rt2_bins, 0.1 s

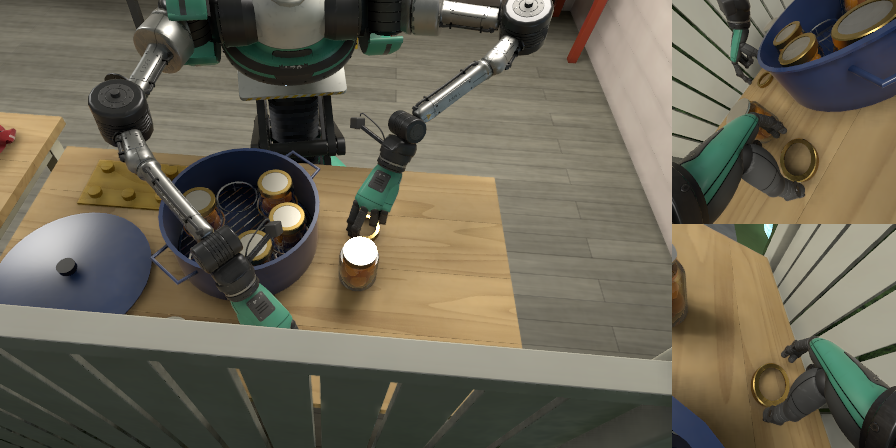R 731 -82 43, 0 0 -100, 78 62 0, 83, tips 15 -2 124, 24 96 126, 6 95 125, -10 40 66, -21 39 60. L 485 124 45, 0 0 -100, -76 65 0, 82, tips 15 2 124, 24 -95 126, 7 -96 125, -10 -40 66, -21 -39 60. Base. Camera 1079 -38 854, -58 9 -81, 13 99 2

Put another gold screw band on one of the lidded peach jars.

0 129 128 122 128 128 128 36 128 128 128 128 128 128 128 128 128 128 128 128 128 128 128 128 128 122 128 128 128 36 128 128 128 128 128 128 128 128 128 128 128 128 128 128 128 128 128 128
